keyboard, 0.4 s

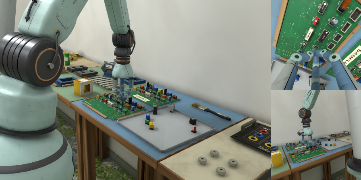R -44 363 999, 0 100 0, 78 0 63, 0, tips 0 -7 147, 7 4 147, -6 4 147. Base. Camera 411, 1 31 95, 100 -3 0

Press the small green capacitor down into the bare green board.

> a1 f14 thumb 0 6 -4 index -9 -5 -6 middle 9 -5 -6
